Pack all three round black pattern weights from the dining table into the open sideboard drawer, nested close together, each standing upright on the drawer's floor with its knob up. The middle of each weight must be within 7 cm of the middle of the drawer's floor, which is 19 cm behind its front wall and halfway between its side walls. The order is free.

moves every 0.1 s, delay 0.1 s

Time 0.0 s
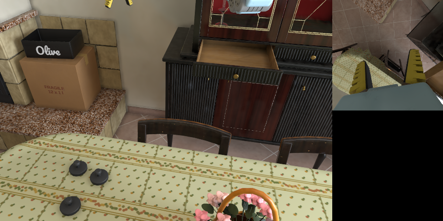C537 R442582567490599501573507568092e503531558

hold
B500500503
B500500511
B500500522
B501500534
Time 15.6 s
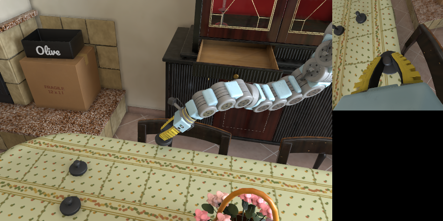C537 R504672442433573509514501599019e599639457

B440533465
B440531466
B441527468
B444524469
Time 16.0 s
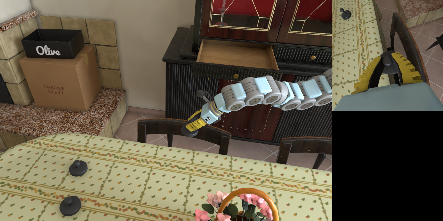C537 R533672456434573516524501597019e629639461

B448522471
B451519473
B455516475
B460514478
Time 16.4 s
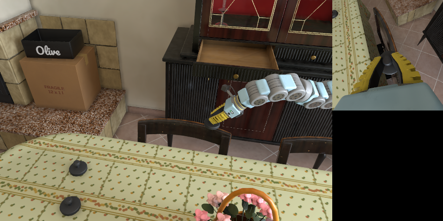C537 R557672467436573522533501595019e652639464

B465511481
B470508484
B477506487
B483505491
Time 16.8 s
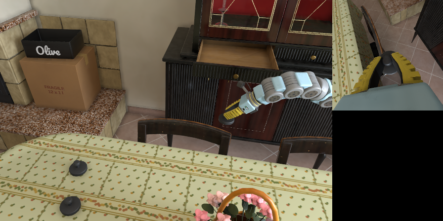C537 R572672474437573525537501593019e667639465

B489503494
hold
hold
hold
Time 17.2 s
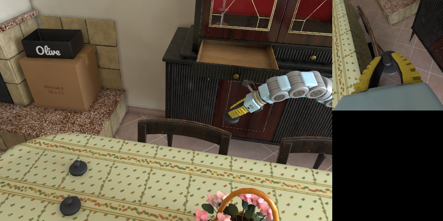C537 R574672475437573526538501592019e670639466

hold
hold
hold
R495487503500501500500
R490474507501502500500
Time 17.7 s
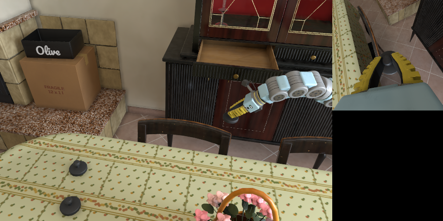C537 R574672475437573526539501592019e669638466

R484462511501503500500
R482457515500504500500
R480451520500505500500
R479447524501506501500
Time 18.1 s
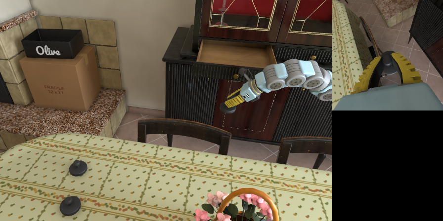C537 R567655480439573529543500590019e658627469

R481447529501507501500e469467507
R482449533500508501500
R485452538500509501500
R489455543501509501500
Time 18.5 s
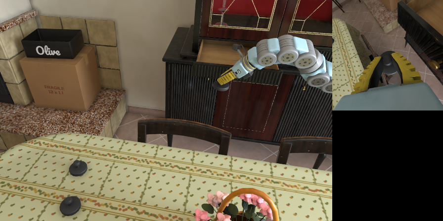C537 R559633494442573536553501585019e645612473

R495461549501510501500
R501469553501511500500
R509476555501512501500
R517485557501513501500
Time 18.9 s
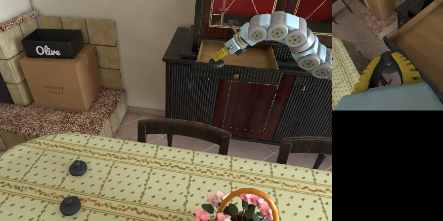C537 R557617516448572545566500575019e639599482

R525493557501513500500
R529498555501513500500
R533505551501512501500
R537509548501512501500
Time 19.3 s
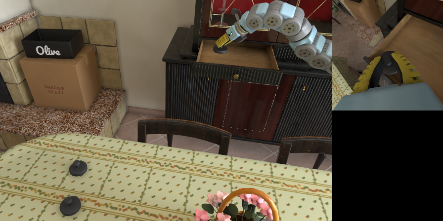C537 R568615541457572555579500561019e645598494

R541513545501513500500
R541515541501512500500
R540516535500510500500
R537515531500509500500e522514515
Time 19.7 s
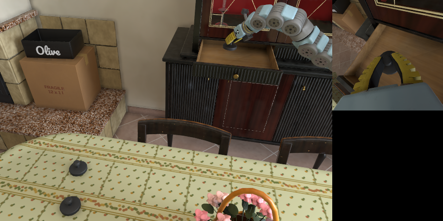C537 R586622560468571563589500546019e656603504

R531513525500507500500e520512512
R527512520500505500500
R523510515501504500500
R517507510500503500500
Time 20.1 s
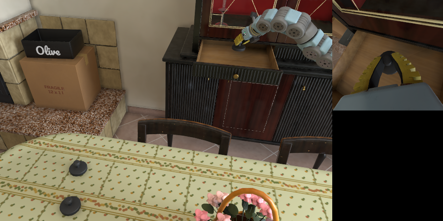C537 R599628571474571566593500537019e665608509

R508503505
hold
R499497500
hold
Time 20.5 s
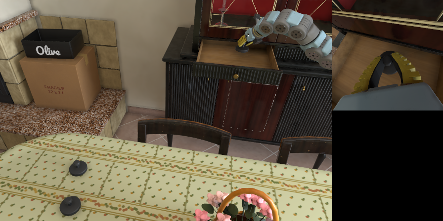C537 R603630573475571566594500535019e666608510

hold
hold
R502508498
R503516496
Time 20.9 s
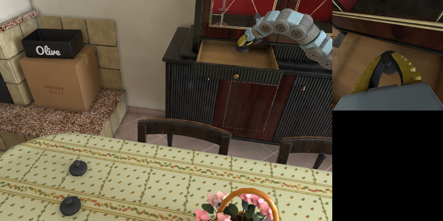C537 R603631573475571566594500535019e667609510

R504520494
R503518495
R503517496
R502514498
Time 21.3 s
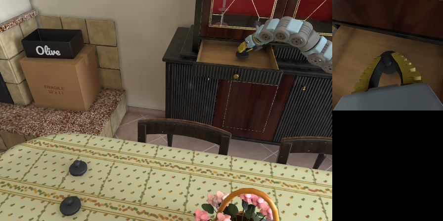C537 R605640571475571566594500535019e670615508

R500510499
R499506500
R499503500
R500503500
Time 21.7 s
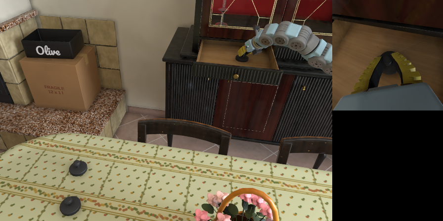C537 R604643571475571566594500535019e671617508

hold
hold
R500499499500500500500
hold
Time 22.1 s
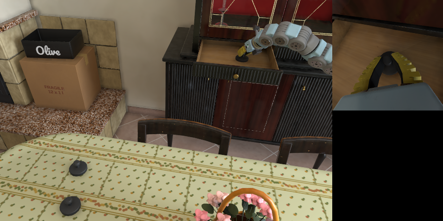C537 R604643571475571566594500535019e671617507

hold
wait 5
R500499500500500500525
R500500500
hold
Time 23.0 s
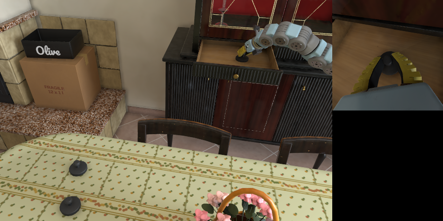C537 R604643571475571566594500535036e671617507

hold
R500500500500500500512
R501495497
R503487491
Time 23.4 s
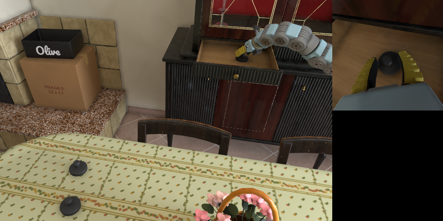C537 R605642570475571566594500535054e671616507

R503476485
R503467481
R487470482500498499500
R462482486500494499500
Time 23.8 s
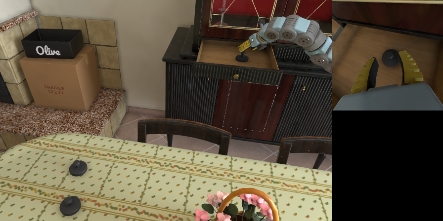C537 R604630562473570566593500537054e670611506

R447489482500491500500
R448492473500489500500
R453494464501487500500
R456491458501486500500
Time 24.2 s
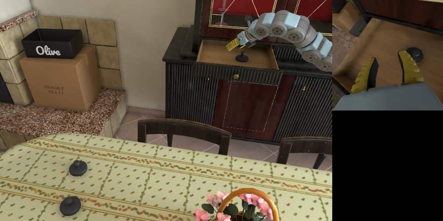C537 R581626551463570561586500552054e655606499

R462491453500486500500
R466490451500487500500
R471492448500487500500
R474495445499487500500e488503474
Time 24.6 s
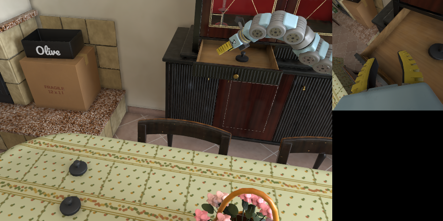C537 R566622529452570553573499568054e647604489

R481504445499488500500
R487514445499488500500
R495529452499489499500
R501544463499490499500
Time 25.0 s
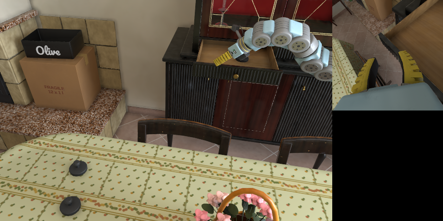C537 R561628506444571543560499580054e647610478

R505552471499491499500
R509556478499492499500
R509557484499493499500
R509555487499494499500
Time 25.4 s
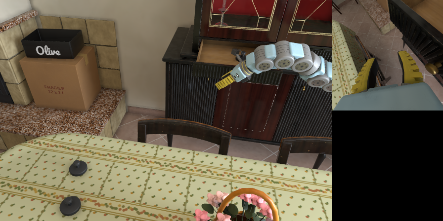C537 R563652495441573535550499587054e656624475

R508549490499495500500e519528494
R508543493499496500500
R506536494
R505530496500498500500
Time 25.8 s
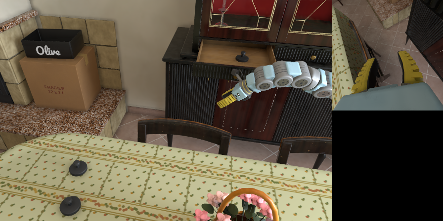C537 R566671491440573531545500589054e662634472

R504520498
R502508500
hold
hold
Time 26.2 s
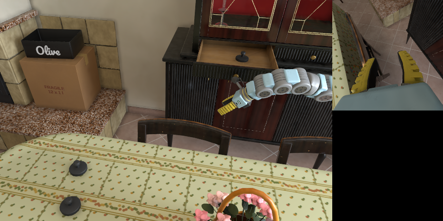C537 R567676490439574530544500590054e663637472

hold
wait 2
B504499502
B510498505
B517496509
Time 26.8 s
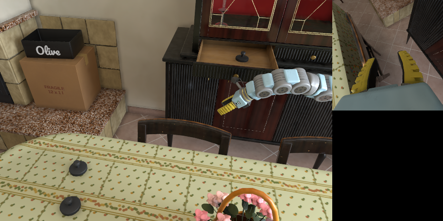C537 R565677489439573530543500590054e661637471

B523494512
B529492515
B535490519
B540489522
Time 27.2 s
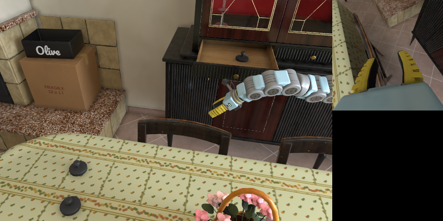C537 R551677483438573527539500592054e648637470

B545487524
B550484526
B554481528
B557479531
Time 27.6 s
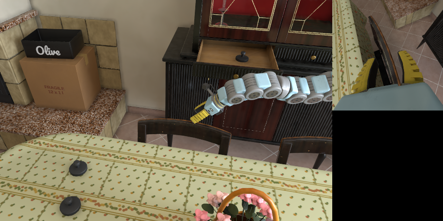C537 R526676472436573522532500595054e624637466

R500500500 B560477533
B561474533
B562471534
B563469535
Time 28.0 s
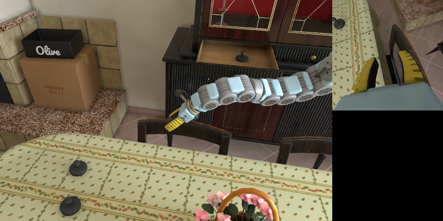C537 R497677458434573515522499598054e595637462

B563468535
B562466535
B559465534
B557464533
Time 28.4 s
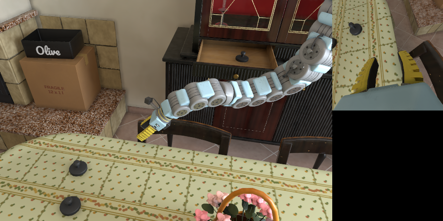C537 R468676443433573508511499599054e565637458

B554464532
B551464531
B547465530
B542467527
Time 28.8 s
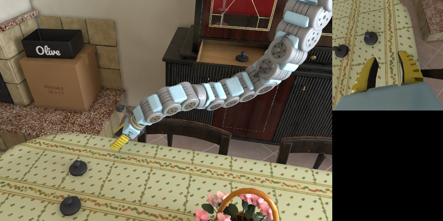C537 R444676429432573501501499600054e539637454

B537470524
B533472522
B529475520
B524479516
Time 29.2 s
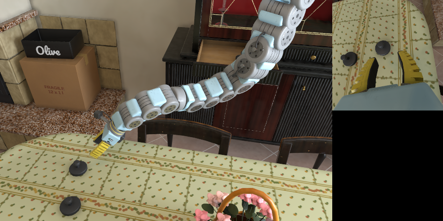C537 R428676420432573497494499600054e521637451

B518482513
B513487510
B509492506
B504496502
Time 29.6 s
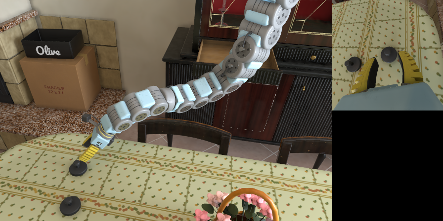C537 R421676416432573494491500600054e514637450

hold
hold
hold
hold
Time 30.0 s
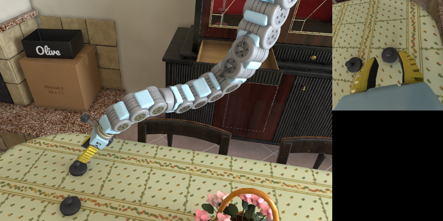C537 R421676416432573494491500600054e513637450

R493507499
R486515498
R484520499
R487523499
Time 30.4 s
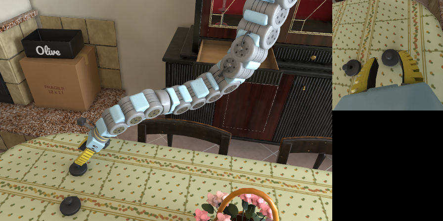C537 R416682415432573494491500600054e510637447

R490522499
R492518499499500501486
R496516500
R498512500
